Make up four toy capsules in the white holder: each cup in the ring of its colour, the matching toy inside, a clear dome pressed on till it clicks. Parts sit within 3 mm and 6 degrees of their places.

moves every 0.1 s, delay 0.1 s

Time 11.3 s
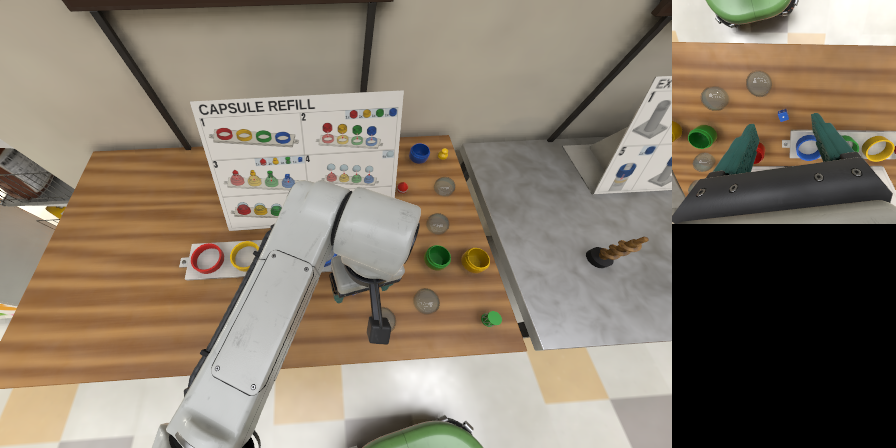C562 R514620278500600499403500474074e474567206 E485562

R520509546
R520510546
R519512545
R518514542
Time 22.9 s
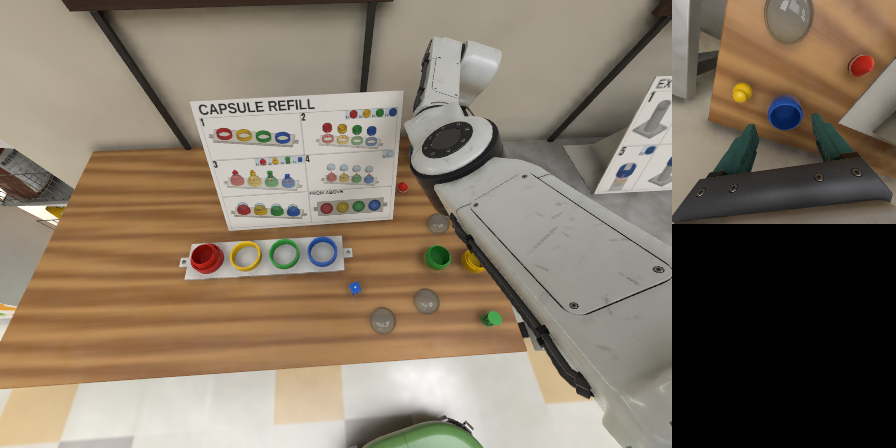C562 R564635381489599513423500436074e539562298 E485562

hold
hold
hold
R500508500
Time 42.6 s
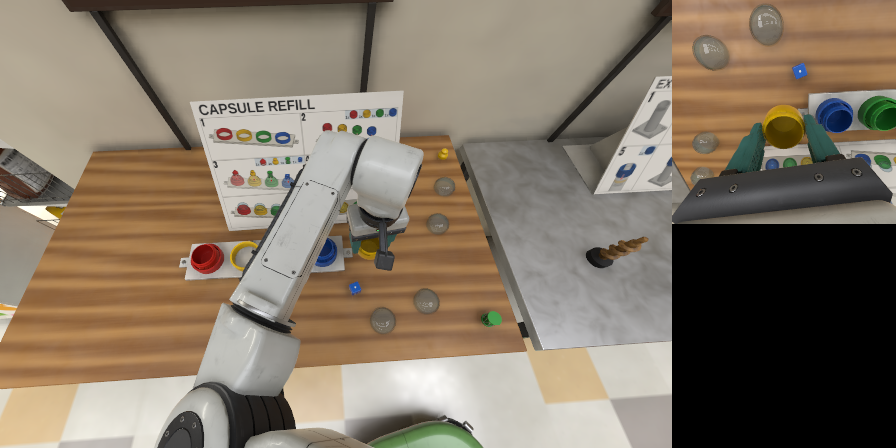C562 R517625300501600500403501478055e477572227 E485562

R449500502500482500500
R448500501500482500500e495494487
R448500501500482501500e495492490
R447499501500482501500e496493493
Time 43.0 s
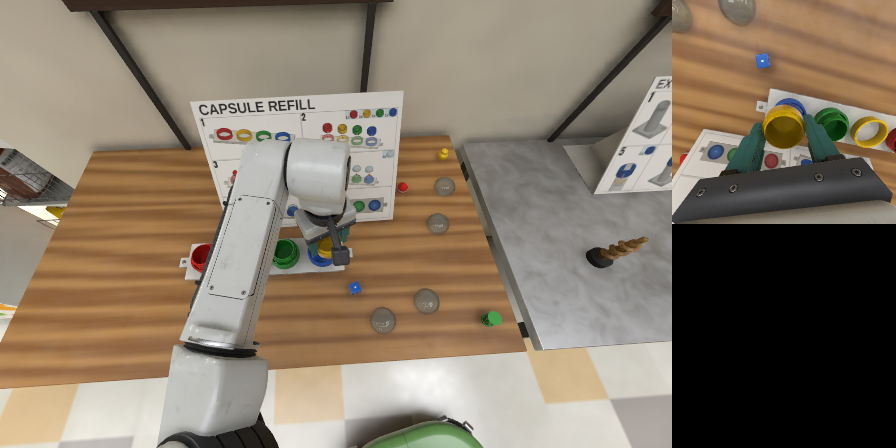C562 R495625301501600500412501452055e475571221 E485562

R446500501500483500500e496494496
R446500501500484500500e496493499
R446501501500485501500e496492503
R447505502500487501500e497492506
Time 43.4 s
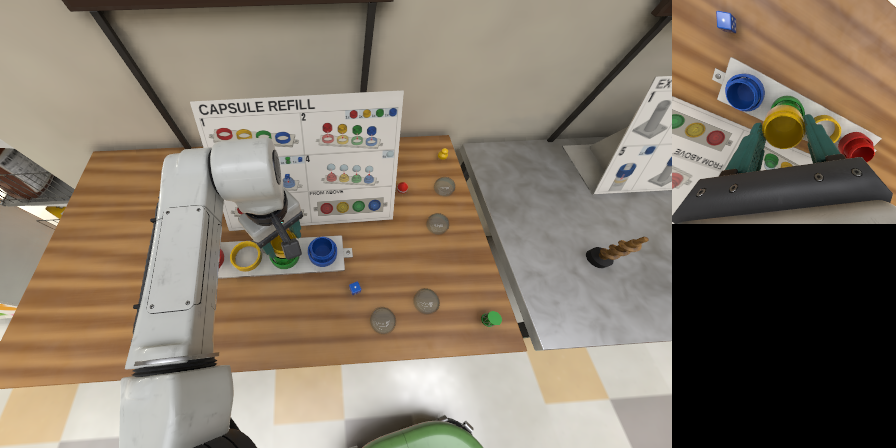C562 R471625302501600500428500431055e474568219 E485562

R451510502501489501500
R464514501501492501500
R479516500500495501500
R492511500
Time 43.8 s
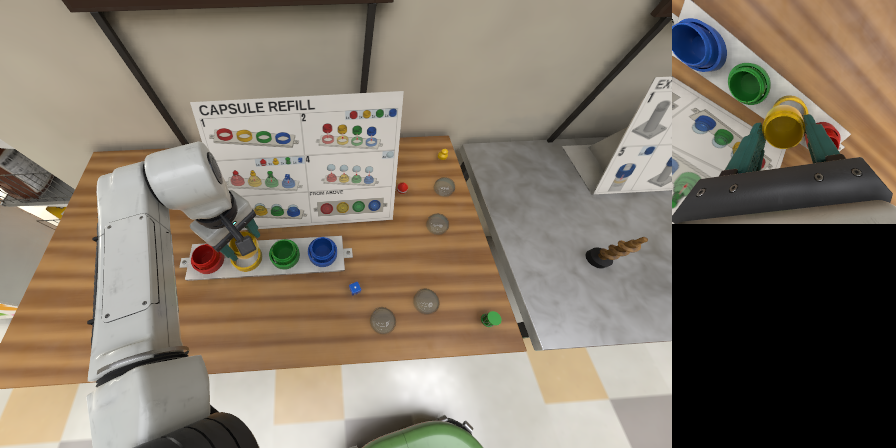C562 R451629302501600500440501420055e473566222 E485562

R498504500500499500500
hold
hold
R501506500
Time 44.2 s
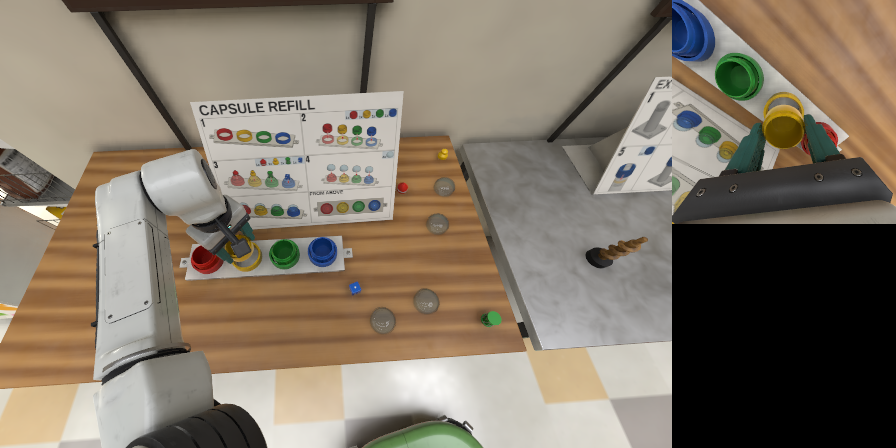C562 R449632302500600500442500418055e474567224 E485562

R501514500
R501519500
R500520500
R500516500
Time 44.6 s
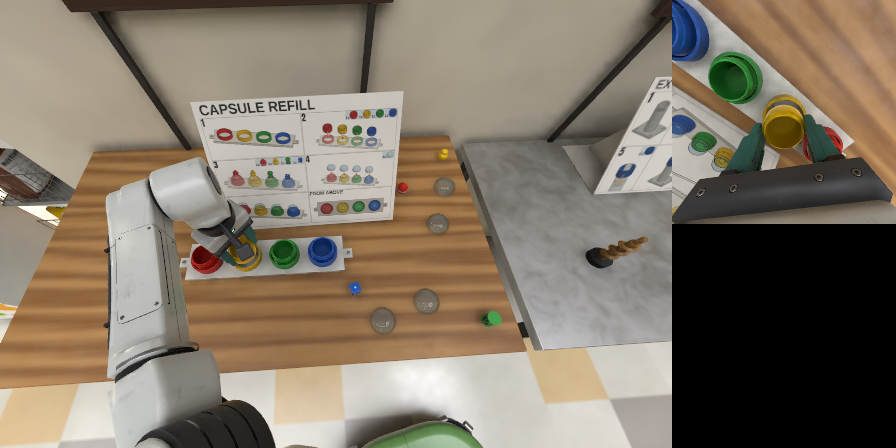C562 R449638302501600500442500418055e475569224 E485562

R501510500500500501515
hold
R500500500
hold
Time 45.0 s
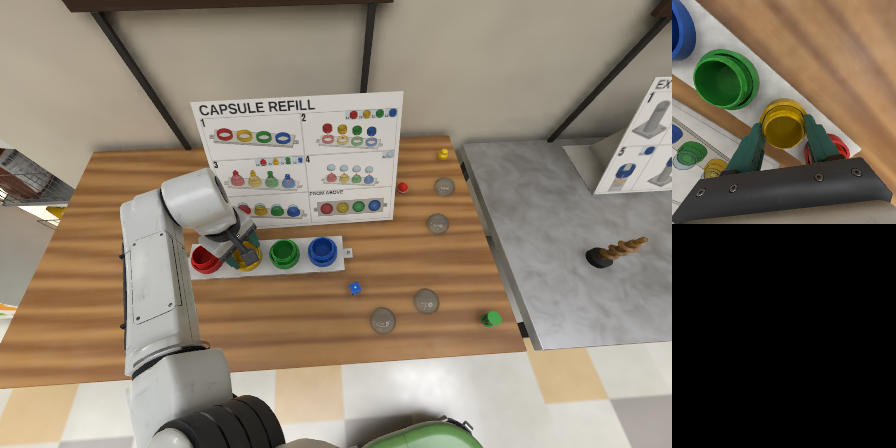C562 R449642302500600500442500418055e476571225 E485562

R500500500
hold
hold
hold
R503489501
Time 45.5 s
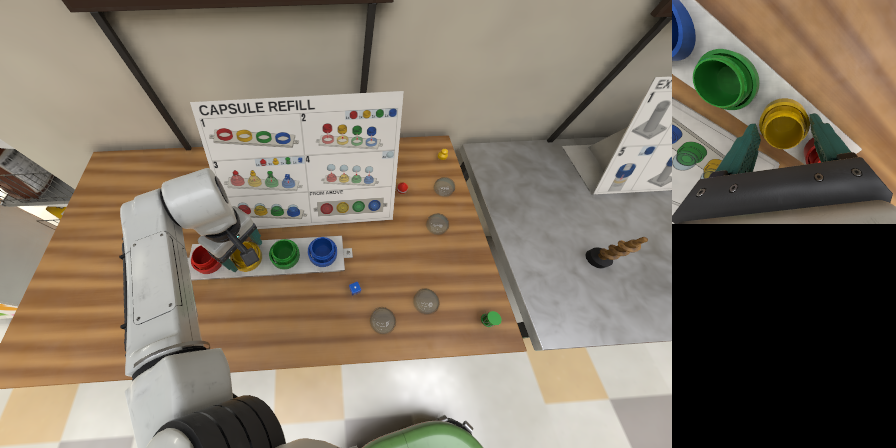C562 R449642302500600500442500418070e476571225 E485562

R508478502500500500474
R522474504500499500500
R537476506
R546484508500498500500
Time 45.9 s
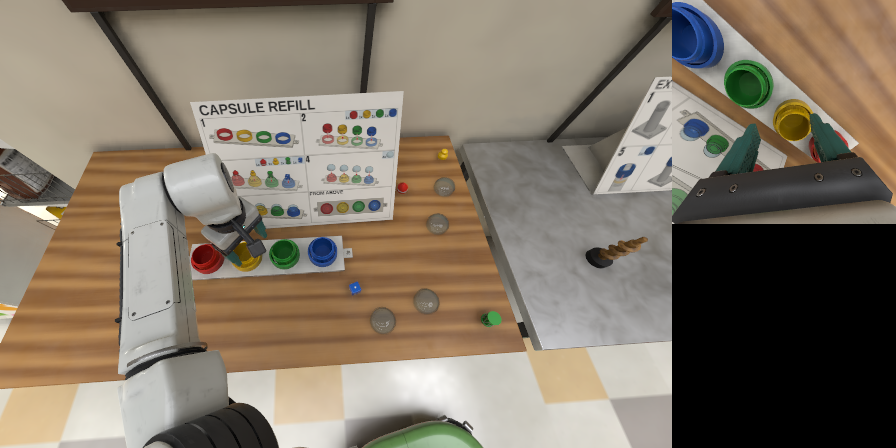C562 R456634304499600500443500418070e475570223 E485562

R550492509500497500500
R552498510501497500500e507511505
R552500510501497501500e507510507
R552500510501497502500e508511510
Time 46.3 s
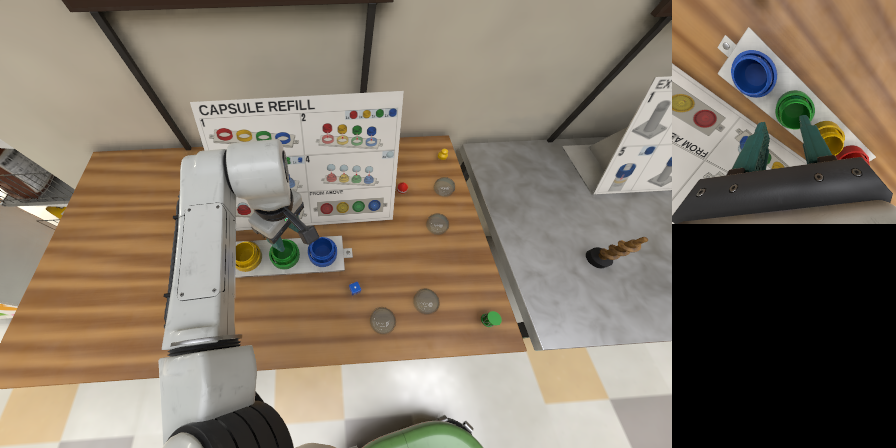C562 R477631308498600501446500416044e478574224 E485562

R553500511502498503500e510512512
R552499510502497503500e511511514
R551499510502497503500e512511518
R551500510502497504500e513511521
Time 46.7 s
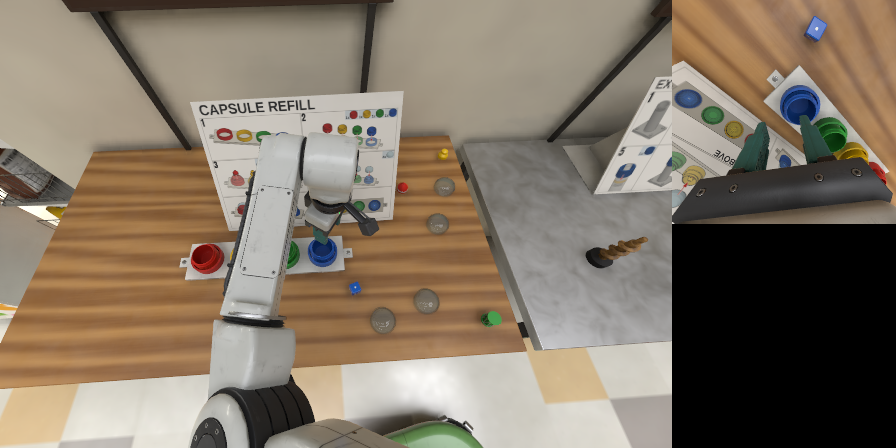C562 R500631312494600504450500413044e482579229 E485562

R552500510502497505500e515511524
R552500510503496505500e517510526
R552500510503496504500e519509528
R552500510502497504500e516501534
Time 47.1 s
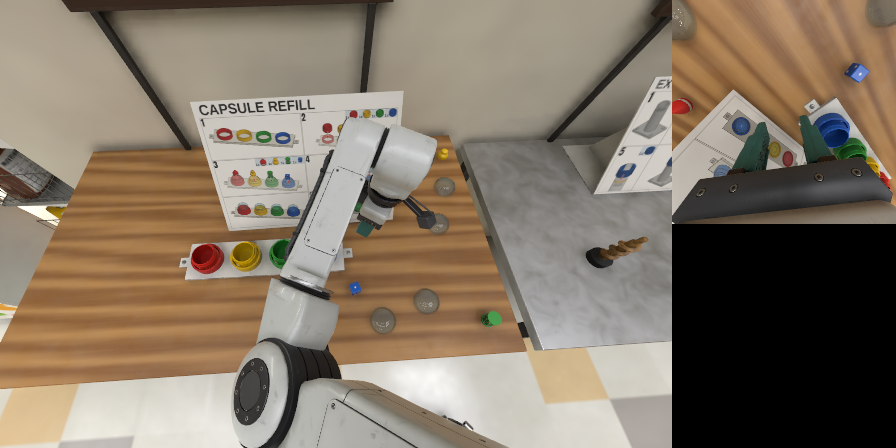C562 R522631316486599507455500411044e488583239 E485562

R552499510502497505500e513493540
R552499510502497505500e513485546
R550500512502497504500e516480549
R544500520502497503500e523484547
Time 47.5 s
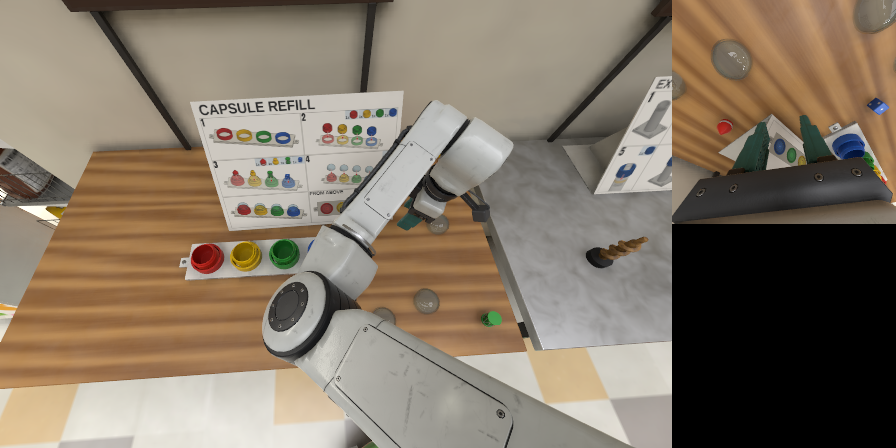C562 R545630320479597509459500409044e495581256 E485562

R535499530502497503500e530490541
R516499540501498503500e526490533
R496500547501498502500e517487525
R482503549501498501500e511487519
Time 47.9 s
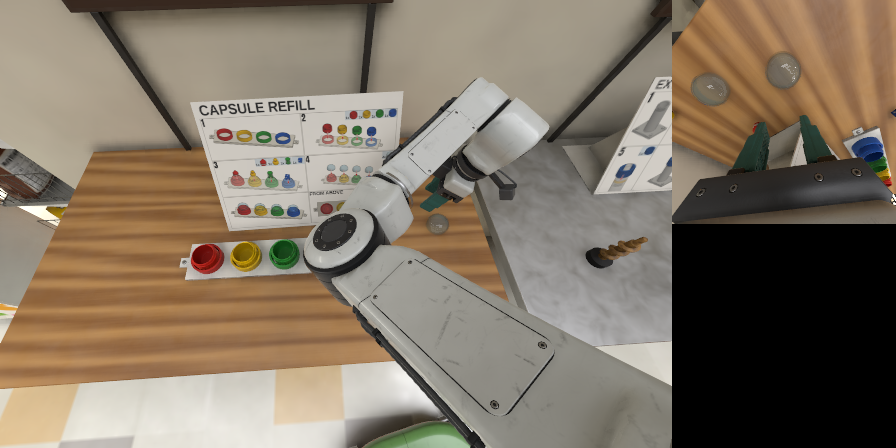C562 R556631335474596510463499407044e506575274 E485562

R479505545501498501500e509489515
R483510533e508494510
R488512520
R493508510
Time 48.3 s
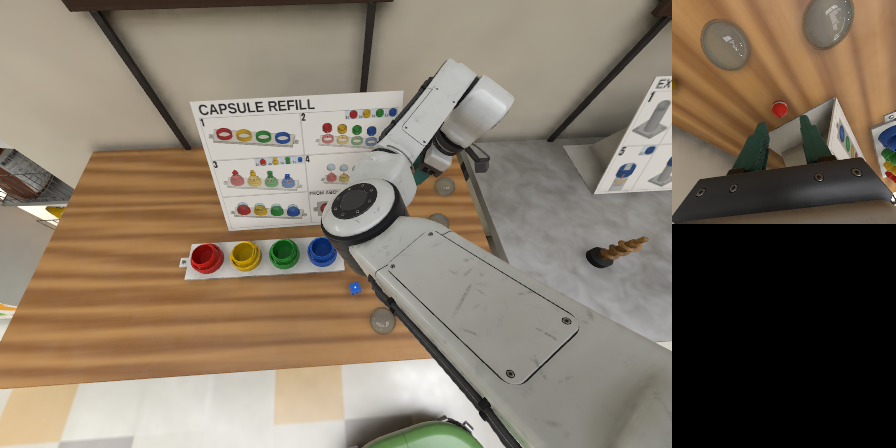C562 R549634351472596509465499406044e512570282 E485562

R497503503501500500500
hold
hold
hold
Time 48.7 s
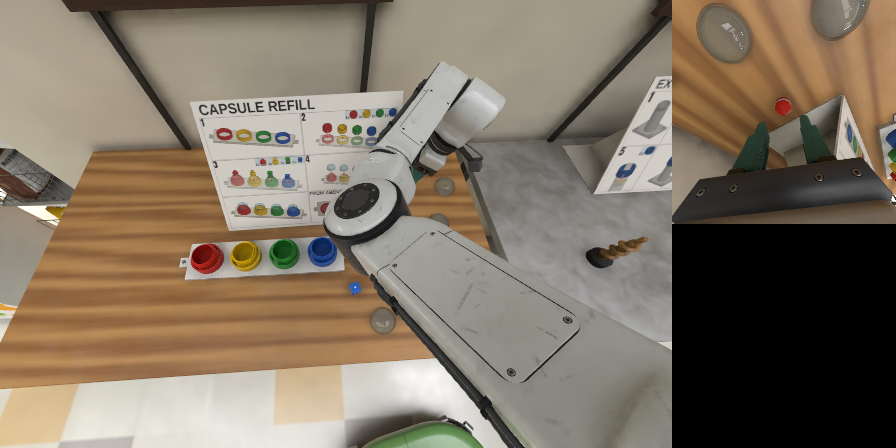C562 R548635353472596510465500406044e513570282 E485562

hold
R500511500
R500522500
R500526500
R499523499500500500477
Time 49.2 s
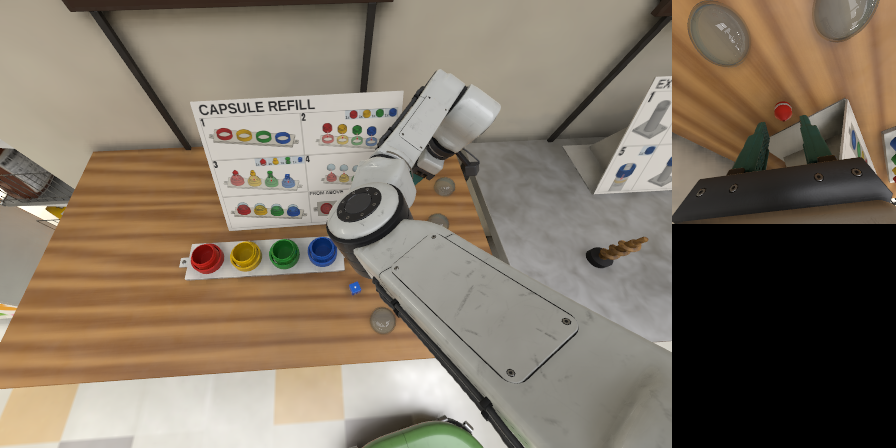C562 R548640353472596510465500406044e514572282 E485562

R500515500
R500506500
hold
hold
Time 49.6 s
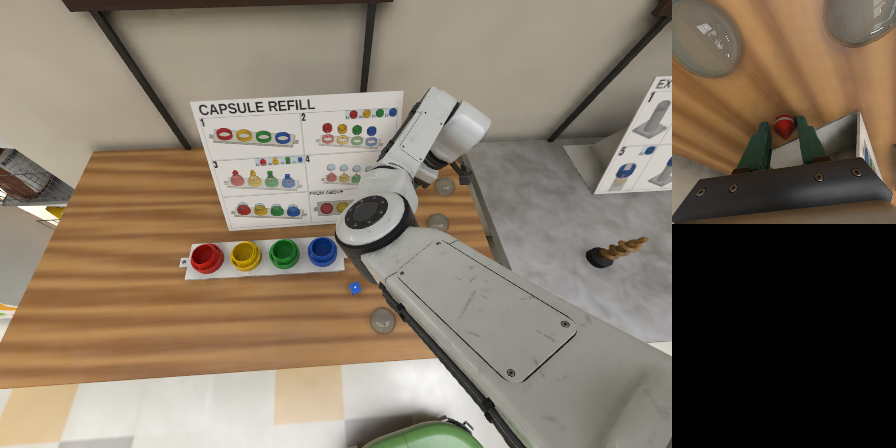C562 R548647353472596510465500406032e516575281 E485562

hold
hold
R500500500500500500493
R500500500500500500504
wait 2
R500488499e494494500
R501475497e490490501
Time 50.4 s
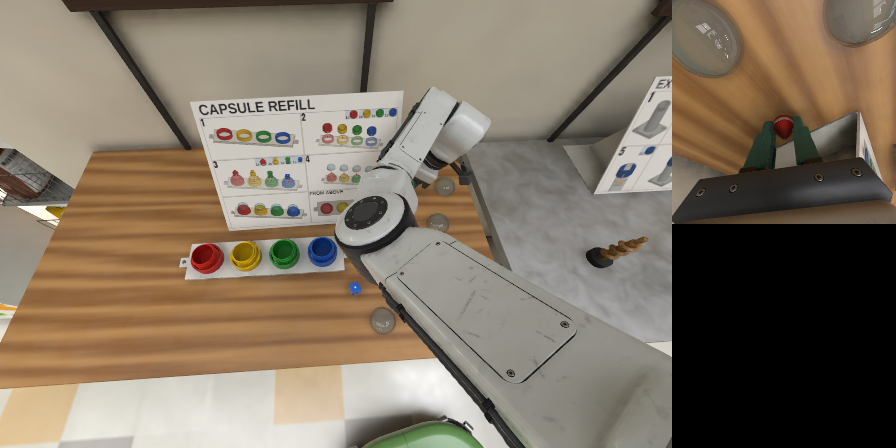C562 R548647353472596510465500406027e516575281 E485562

R505463490500503500500e486489499
R510459480500506500500e483490496
R515466468500508500500e482495491
R518479458499509500500e484502487
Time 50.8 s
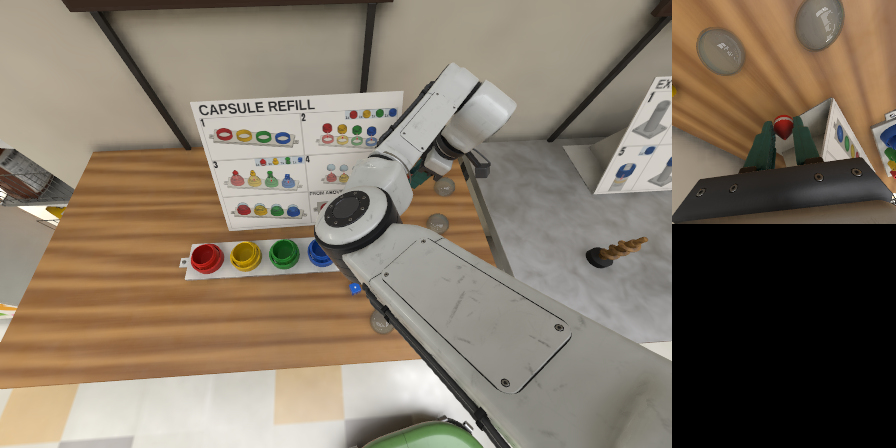C562 R551631347473596513460501409027e510571280 E485562

R515491452499510500500e484507481
R507498450499512500500e480508476
R486500458499513500500e470502469
R465501470499514500500e461495462
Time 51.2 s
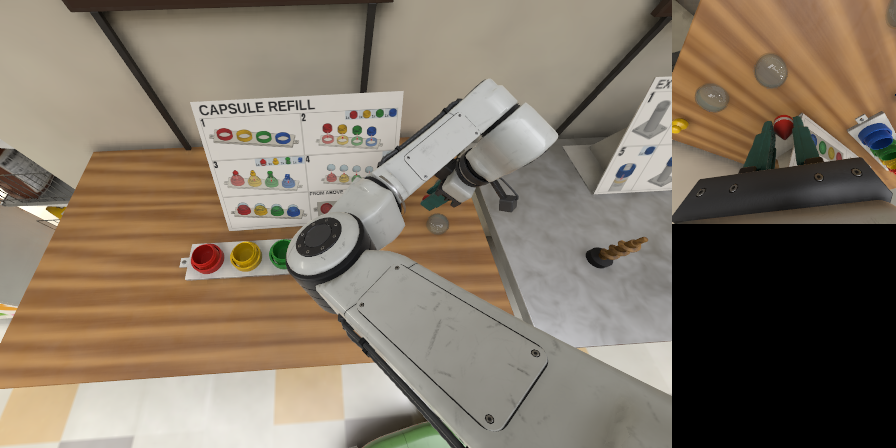C562 R555627327476596517445501417027e502573272 E485562

R451500480499515500500e458488458
R448500487499515500500e460484457
R446500490500516500500e464481456
R447500490500517500500e468480455
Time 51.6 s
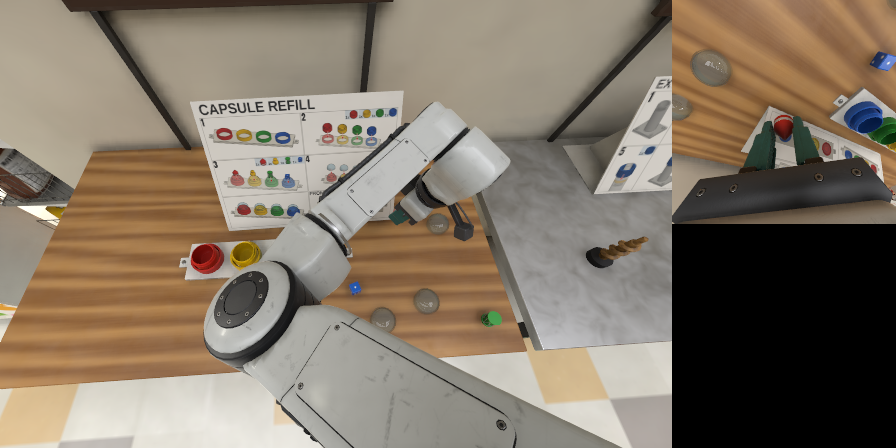C562 R534627319480596521428500431027e485569255 E485562

R446500490500517500500e472479455
R447500491500516500500e477478457
R446500491500516500500
R447499491500517500500
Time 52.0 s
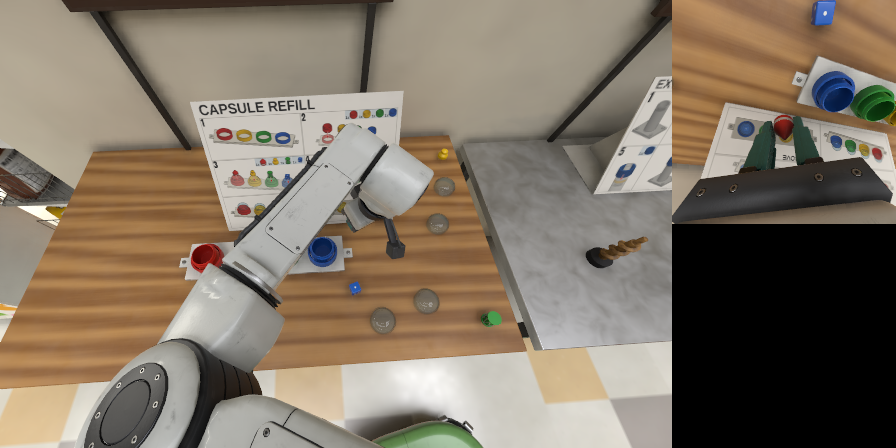C562 R511628315486596526413500451027e472560236 E485562

R446499490500517500500
R446500490500517500500
R447500491500517500500e493484473
R447500491500517500500e495486478
